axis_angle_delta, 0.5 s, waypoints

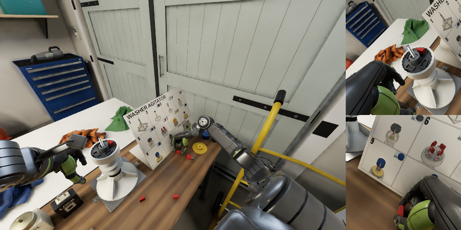R 452 -365 822, -16 32 -93, 90 44 0, 8, tips 15 29 124, 15 61 125, 7 44 72, -10 40 63, -21 40 57. L 431 23 1041, -3 -14 -99, -98 21 0, 30, tips 15 -16 124, 15 -78 126, 7 -44 74, -9 -40 66, -22 -39 59. Base. Head -37 35. Camera 92 -55 1402, 65 -49 -58, -60 -80 0

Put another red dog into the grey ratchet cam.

right position: 0.0 0.1 6.5; rotation: -0.01 -0.03 1.00 7.6; gripper: 0.0; thumb: 0.1 1.3 -0.4; index: 0.2 -1.3 -0.4; middle: 0.0 0.0 -0.5; ring: 0.0 0.0 -0.5; little: 0.0 0.0 -0.3
left position: -4.9 -7.9 -1.5; rotation: 0.21 -0.12 -0.97 33.2; gripper: 3.1; thumb: 0.0 0.0 0.0; index: 0.0 0.0 0.0; middle: 0.0 0.0 0.0; ring: 0.0 0.1 -0.1; little: 0.0 0.0 0.0
base: 0.0 0.0 0.0
